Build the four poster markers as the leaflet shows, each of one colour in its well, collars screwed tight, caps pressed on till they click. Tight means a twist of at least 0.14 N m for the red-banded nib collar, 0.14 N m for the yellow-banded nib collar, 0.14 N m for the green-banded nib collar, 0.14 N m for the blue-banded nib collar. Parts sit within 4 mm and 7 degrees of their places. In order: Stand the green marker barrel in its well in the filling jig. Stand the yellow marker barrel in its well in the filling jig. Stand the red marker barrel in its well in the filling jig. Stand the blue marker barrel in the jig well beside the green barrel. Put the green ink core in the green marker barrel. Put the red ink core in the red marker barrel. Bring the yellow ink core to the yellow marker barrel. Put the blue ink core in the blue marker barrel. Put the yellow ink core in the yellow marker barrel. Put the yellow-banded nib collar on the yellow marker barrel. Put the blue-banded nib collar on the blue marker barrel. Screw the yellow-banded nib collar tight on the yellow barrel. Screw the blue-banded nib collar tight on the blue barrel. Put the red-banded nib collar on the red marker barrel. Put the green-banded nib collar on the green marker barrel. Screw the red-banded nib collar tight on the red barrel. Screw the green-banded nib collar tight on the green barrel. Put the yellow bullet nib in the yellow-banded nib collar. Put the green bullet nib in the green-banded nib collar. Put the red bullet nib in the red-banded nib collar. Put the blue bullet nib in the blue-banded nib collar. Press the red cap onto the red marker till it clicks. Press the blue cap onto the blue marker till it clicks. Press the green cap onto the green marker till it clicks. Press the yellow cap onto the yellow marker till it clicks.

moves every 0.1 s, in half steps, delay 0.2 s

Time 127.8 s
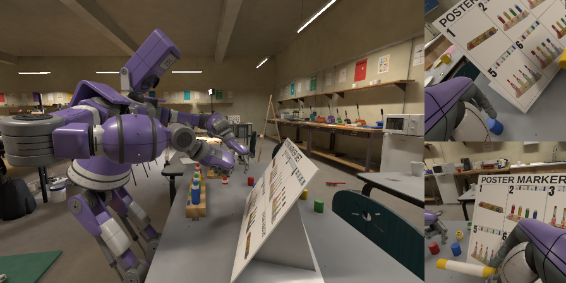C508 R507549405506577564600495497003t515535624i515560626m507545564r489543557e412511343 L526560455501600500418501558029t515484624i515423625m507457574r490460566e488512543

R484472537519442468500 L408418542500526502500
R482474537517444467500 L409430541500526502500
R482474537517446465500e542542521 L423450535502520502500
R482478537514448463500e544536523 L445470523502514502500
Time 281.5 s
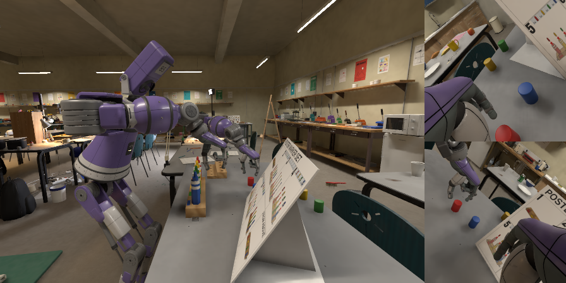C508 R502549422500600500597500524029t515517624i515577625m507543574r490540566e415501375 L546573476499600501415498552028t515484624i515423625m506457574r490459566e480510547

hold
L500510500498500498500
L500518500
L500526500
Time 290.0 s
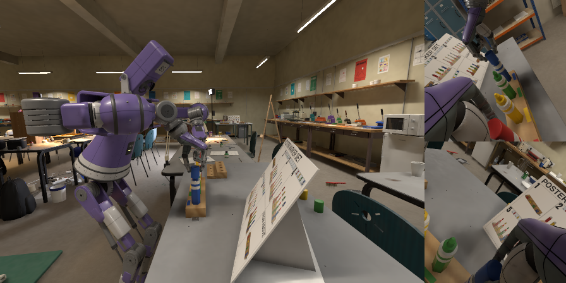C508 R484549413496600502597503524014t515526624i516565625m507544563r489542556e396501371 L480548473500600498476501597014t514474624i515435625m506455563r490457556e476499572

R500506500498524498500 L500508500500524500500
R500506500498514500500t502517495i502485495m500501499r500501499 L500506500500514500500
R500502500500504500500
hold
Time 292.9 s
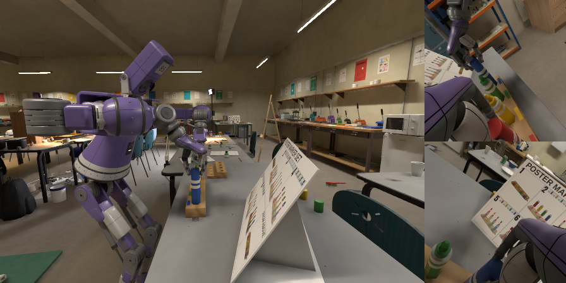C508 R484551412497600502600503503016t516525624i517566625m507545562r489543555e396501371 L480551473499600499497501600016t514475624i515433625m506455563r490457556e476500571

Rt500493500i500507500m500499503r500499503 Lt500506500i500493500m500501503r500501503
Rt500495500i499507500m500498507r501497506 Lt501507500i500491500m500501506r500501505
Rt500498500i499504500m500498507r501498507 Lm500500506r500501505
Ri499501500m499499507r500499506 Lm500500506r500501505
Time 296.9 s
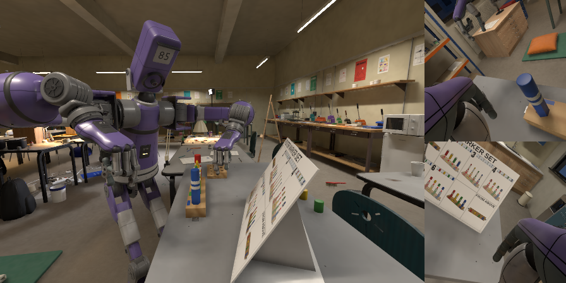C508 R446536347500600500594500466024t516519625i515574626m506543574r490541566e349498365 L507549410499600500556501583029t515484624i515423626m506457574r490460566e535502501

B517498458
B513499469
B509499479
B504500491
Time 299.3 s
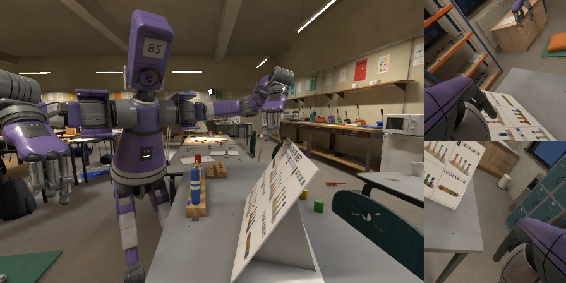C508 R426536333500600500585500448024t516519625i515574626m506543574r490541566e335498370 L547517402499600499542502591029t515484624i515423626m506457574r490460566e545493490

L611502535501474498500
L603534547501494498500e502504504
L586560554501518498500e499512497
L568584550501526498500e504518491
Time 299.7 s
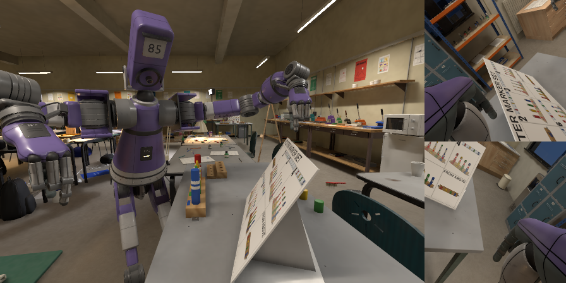C508 R426536333500600500585500448024t516519625i515574626m506543574r490541566e335498370 L571513410499600499523501597029t515484624i515423626m506457574r490460566e545492492

L552602537501524498500
L536610511501508498500
L523616491501490498500
L517620478501476498500
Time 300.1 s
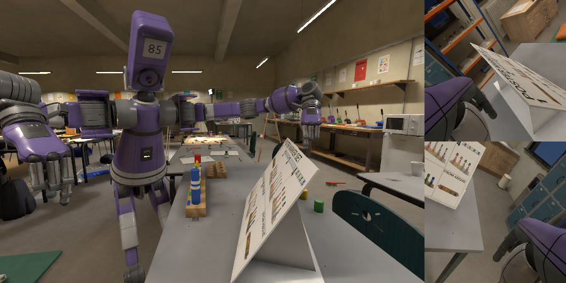C508 R426536333500600500585500448024t516519625i515574626m506543574r490541566e335498370 L585532420499600499538501592029t515484624i515423626m506457574r490460566e545496490

L515618469501468498500
L519616467499462497500
L525606469499462497500e498530482
L531578482499472497500
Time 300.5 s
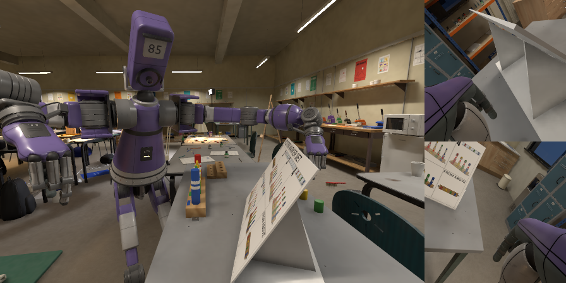C508 R426536333500600500585500448024t516519625i515574626m506543574r490541566e335498370 L589558415499600501520500598029t515484624i515423626m506457574r490460566e545504489

L530550494498484499500
L520524499498492499500
hold
hold
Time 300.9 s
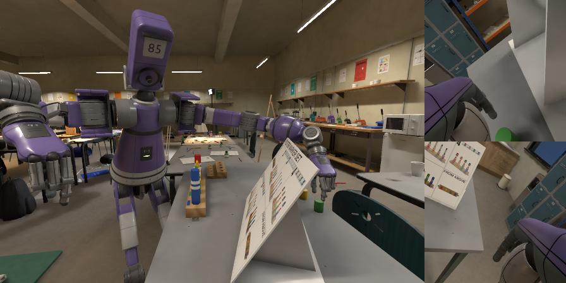C508 R426536333500600500585500448024t516519625i515574626m506543574r490541566e335498370 L595574412499600500503500600029t515484624i515423626m506457574r490460566e545510483

L500500500
L500502500
L500510500
L500518500
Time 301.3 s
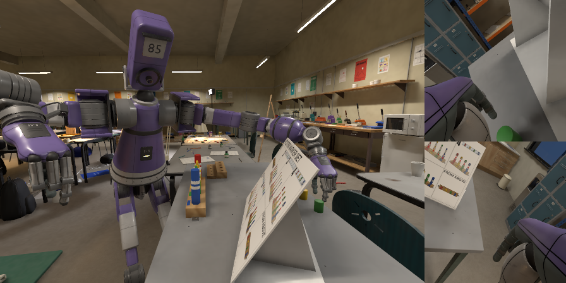C508 R426536333500600500586500448024t516519625i515574626m506543574r490541566e335498370 L595574411500600500502500600029t515484624i515423626m506457574r490460566e545511483

L500526500
L501528498t500497500i500503500
L500528500t500495500i500505500
L500522500i500506500
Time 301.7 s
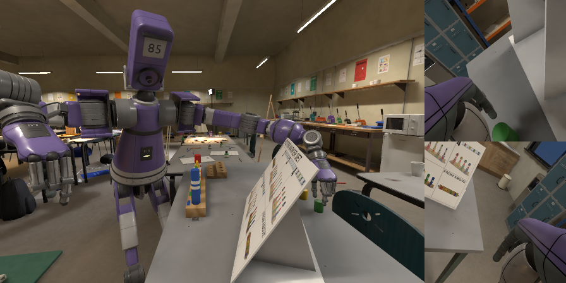C508 R426536333500600500585500448024t516519625i515574626m506543574r490541566e335498370 L595578411500600500502500600029t515484624i515423626m506457574r490460566e544513482

L500512500t500496500i500506500
Lt500497500i500506500
L500500500t500497500i500506500
Lt500496500i500506500
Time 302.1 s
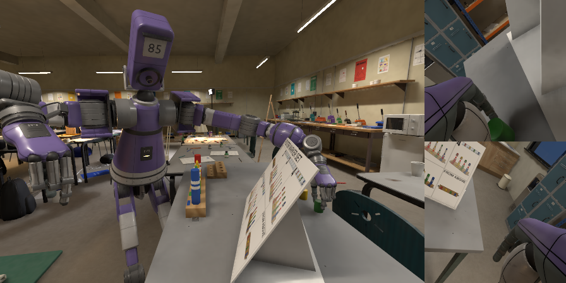C508 R426536333500600500585500448024t516519625i515574626m506543574r490541566e335498370 L595582411500600500502500600020t515478624i515430626m506457574r490460566e544515480

Li500506500
Lt500498500i500504499
Lt500491498i501510497m500500498r500499498
Lt501484496i503515495m500500497r500500497
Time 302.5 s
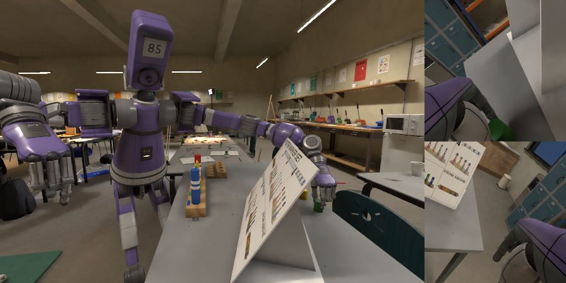C508 R426536333500600500585500448024t516519625i515574626m506543574r490541566e335498370 L595582411500600500502500600016t515477624i515435626m506457574r490460566e544515480

L500496500t501482495i503516494m500500497r500500497
L497472501500502500500t501482495i502518494m500500497r500500497
L493444500500506500500i502518494m500500497r500500497
L486416500500510500500m500500497r500500497
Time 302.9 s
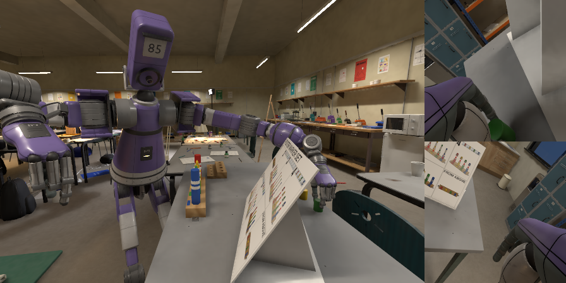C508 R426536333500600500585500448024t516519625i515574626m506543574r490541566e335498370 L595581411500600500502500600014t515475624i516436625m506456571r490460563e544515480

L480396501502510501500m500500497r500500497e506452528
L476386501502510501500e503448528
L473384501500512500500m500500497r500499498e502456523
L470384502499512502500e500462519
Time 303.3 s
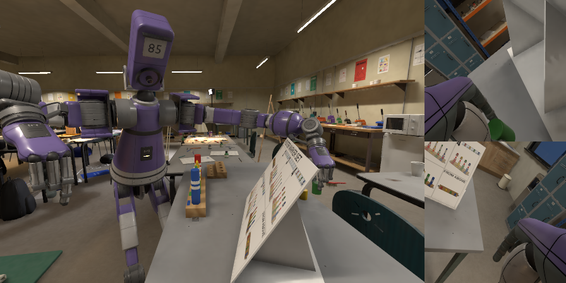C508 R426536333500600500585500448024t516519625i515574626m506543574r490541566e335498370 L592562412500600500509500600014t515475624i515436625m507456567r490460559e545507486

L468384501499512502500m500500497r500499498e500462512
L466390501502512501500
L466388501502512501500
L461386501502514501500m500499499r500498499
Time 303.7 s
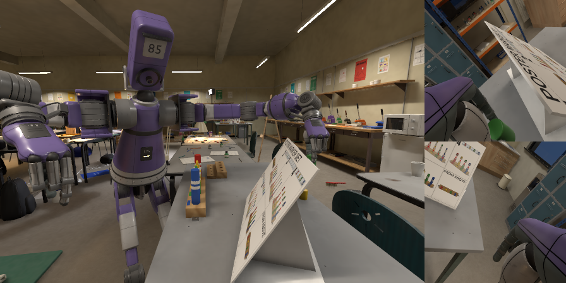C508 R426536333500600500585500448024t516519625i515574626m506543574r490541566e335498370 L585537412501600500518500598014t515475624i515436625m507456564r490459557e545498490

L456392502499516502500
L450394503499518502500
L441398502502520501500e495462485
L426414504502524501500e496468492
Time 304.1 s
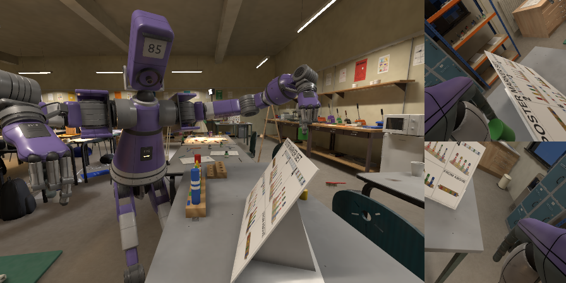C508 R426536333500600500586500448024t516519625i515574626m506543574r490541566e335498370 L576512413500600499528500596014t515475624i515436625m507455563r490457555e545491489

L410434505500530500500e497478501
L402480507500534500500e499498516
L402530507501532503500
L415572506501528503500
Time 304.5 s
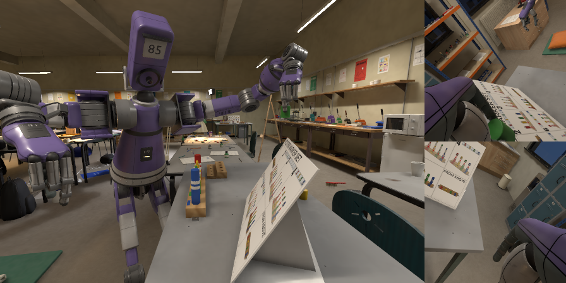C508 R426536333500600500585500448024t516519625i515574626m506543574r490541566e335499369 L559496414501600500546500589014t515475624i515436625m507455562r490457555e544485488

L435594505501524503500
L446606502501520503500
L450612503499518502500
L455610504499516502500
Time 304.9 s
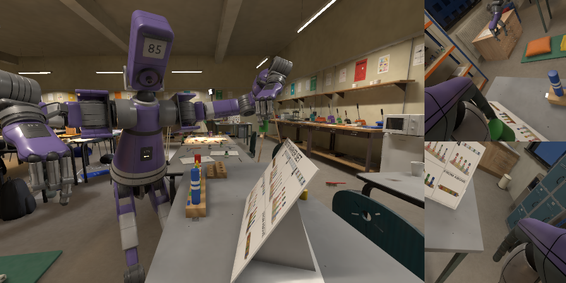C508 R426536333500600500586500448024t516519625i515574626m506543574r490541566e335498370 L542512415501600501563499577014t515475624i515436625m507455562r490457555e544491496

L455614504499514502500e496522521
L455606504499514502500e496516517
L452598504499514502500
L453572505500510500500
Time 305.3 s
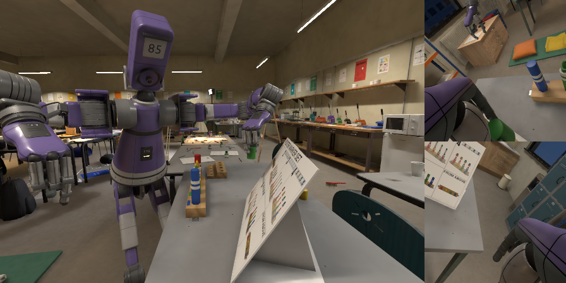C508 R426536333500600500586500448024t516519625i515574626m506543574r490541566e335498370 L532535416500600500572500570014t515475624i515436625m507455562r490457555e543497501

L462542504500508500500
L479518503
L493506500
hold
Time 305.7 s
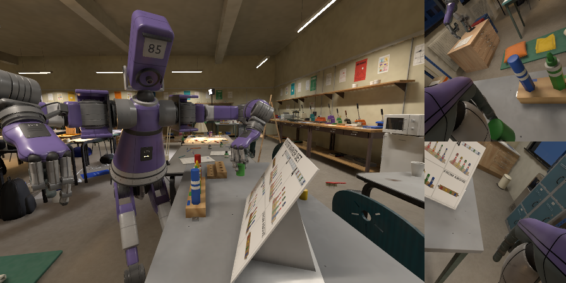C508 R426536333500600500585500448024t516519625i515574626m506543574r490541566e335498370 L523549416500600500577500564014t515475624i515436625m507455562r490457555e543500502

hold
B496501500
B484502499
B469504498
B456507497
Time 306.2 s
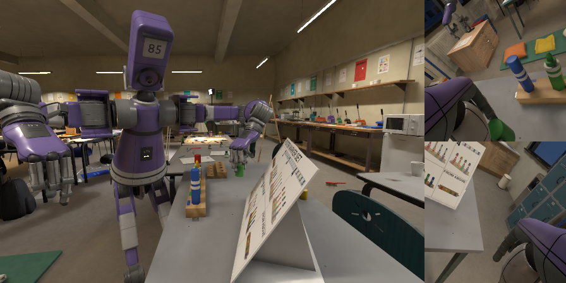C508 R426536333500600500585500448024t516519625i515574626m506543574r490541566e335498370 L523549417500600500577500564014t515475624i515436625m507455562r490457555e543501503

B449508496
B448508496
B454507497
B467505498
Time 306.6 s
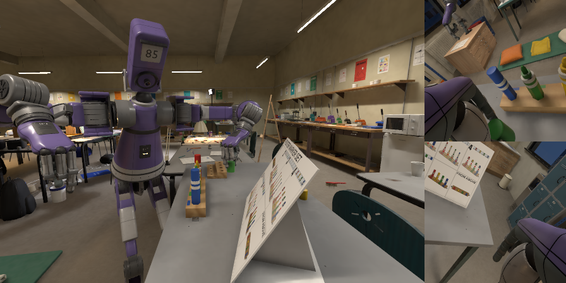C508 R417536350500600500585500447024t516519625i515574626m506543574r490541566e327498386 L515549432500600500577500563014t515475624i515436625m507455562r490457555e536501518

B482503499
hold
hold
hold
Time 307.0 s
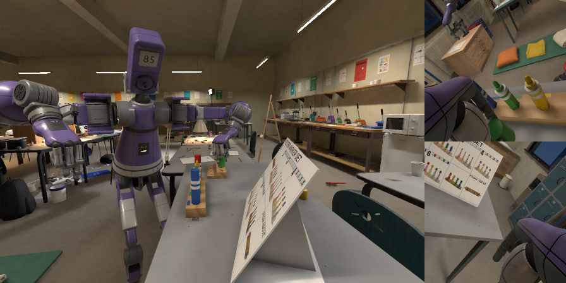C508 R410536365500600500585500447024t516519625i515574626m506543574r490541566e320498402 L508549446500600500578500563014t515475624i515436625m507455562r490457555e529501531

hold
hold
hold
hold
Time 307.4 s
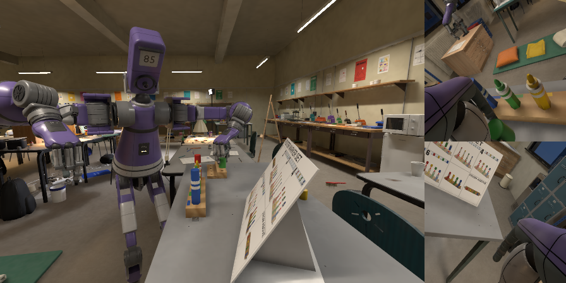C508 R411536363500600500585500447024t516519625i515574626m506543574r490541566e320498401 L509549445500600500578500563014t515475624i515436625m507455562r490457555e530501531

L480486490
L456470479
L433454467
L417446459
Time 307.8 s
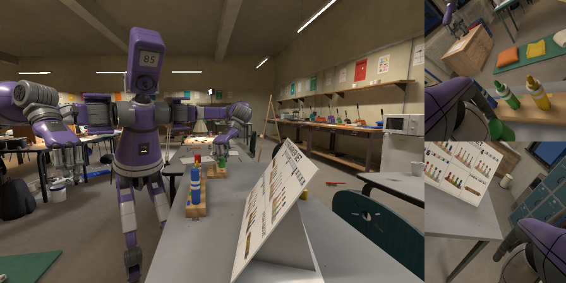C508 R411536363500600500585500447024t516519625i515574626m506543574r490541566e320498401 L507548444500600500578500563014t515475624i515436625m507455562r490457555e530500530

L411450457
L413464459499500502500e506480435
L442498472
L473526487
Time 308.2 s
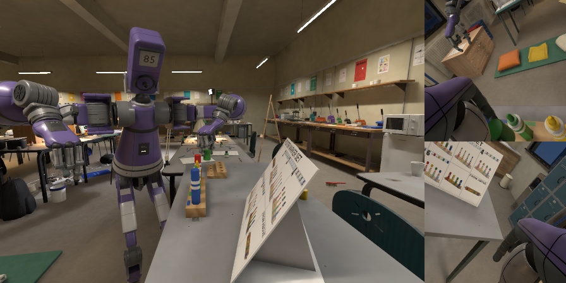C508 R410536363500600500585500447024t516519625i515574626m506543574r490541566e320498401 L490538436501600500578499563014t515475624i515436625m507455562r490457555e532498519

L490526496
hold
hold
hold
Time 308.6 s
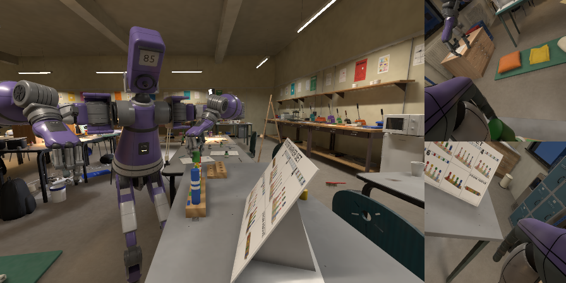C508 R410536363500600500585500447024t516519625i515574626m506543574r490541566e320498401 L482540432500600500578500563014t515475624i515436625m507455562r490457555e532498512

L500508500501500498500
L500518500503500499500
L500526500506500499500
L500530500
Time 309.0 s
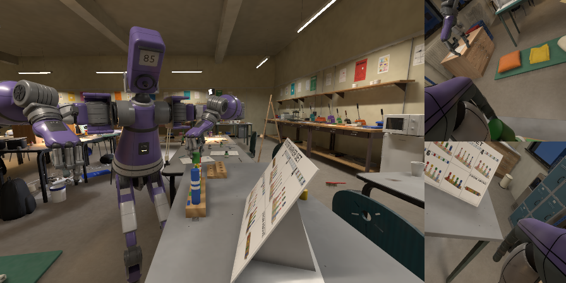C508 R410536363500600500585500447024t516519625i515574626m506543574r490541566e320498401 L482541432500600500578499563014t515475624i515436625m507455562r490457555e532498512

L500528500
L500522500501502498500
L500516500501512498500
L500512500500522500500
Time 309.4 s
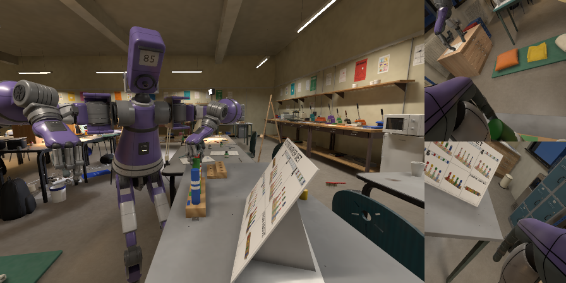C508 R410536363500600500585500447024t516519625i515574626m506543574r490541566e320498401 L482547432501600503578498563014t515475624i515436625m507455562r490457555e532500511

L499510502500526500500
L500508500500526500500
L500510500500526500500
L500510500500524500500
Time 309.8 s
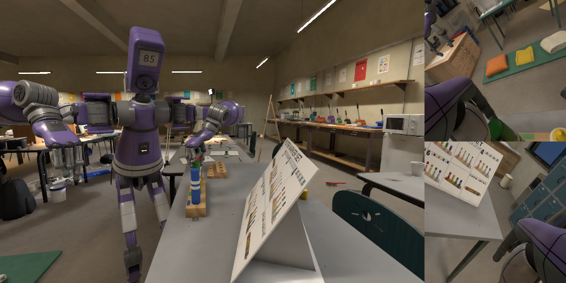C508 R410536363500600500585500447024t516519625i515574626m506543574r490541566e320498401 L482549432502600503587497550014t515475624i515436625m507455562r490457555e532502509

L500504500500514500500e500496488
hold
hold
L500500500
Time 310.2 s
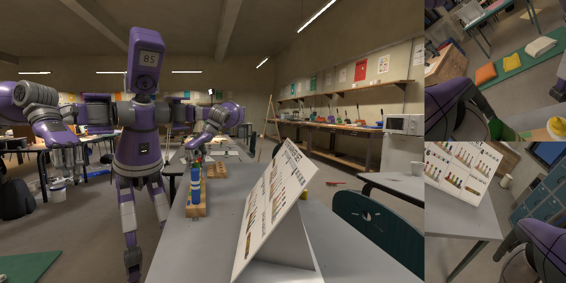C508 R410537363500600500585500447024t516519625i515574626m506543574r490541566e320498401 L482551432502600503593497537014t515475624i515436625m507455562r490457555e532502505

L500502500t501479494i503520493
L500508500t502472491i505526490
L499514502i505527489
L499520502t503472490
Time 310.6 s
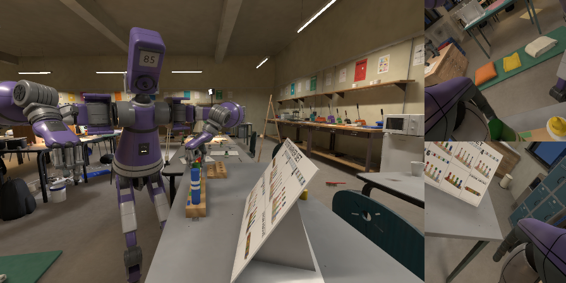C508 R410536363500600500585500447024t516519625i515574626m506543574r490541566e320498401 L482551432502600503593497537014t515475624i515436625m507455562r490457555e532502505

L502522501t507472490i498527488
L503508499t511472490i503527489
L503490499i505526490
L500488500
